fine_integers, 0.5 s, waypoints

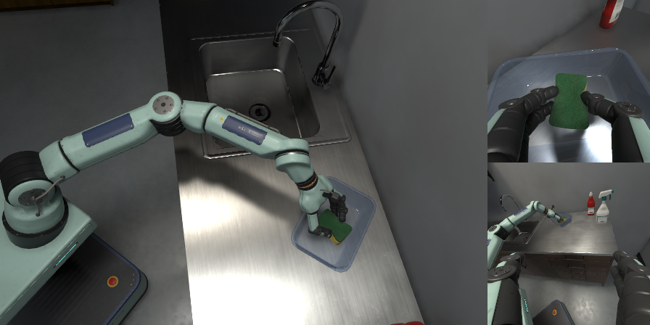R 482 -65 1277, 39 75 -54, 77 -58 -25, 152, tips 0 -92 177, 15 90 178, -15 90 178. L 782 645 953, 66 -1 -75, 0 -100 1, 41, tips 0 32 177, 15 -28 178, -15 -34 178. Camera 704 197 1973, -21 40 -89, 82 57 6
48170,-6461,127721,-21426,-8953,-9684,15230,0,-9176,17672,1517,9013,17823,-1517,9013,17823,78177,64484,95321,29323,58,11027,4051,0,3235,17706,1517,-2772,17797,-1517,-3361,17830

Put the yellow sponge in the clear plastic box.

48144,-6476,127737,-21422,-8954,-9685,15230,0,-9174,17672,1517,9011,17824,-1517,9011,17824,78175,64486,94521,29329,66,11054,2537,0,2758,17587,1517,-2461,17707,-1517,-2880,17729
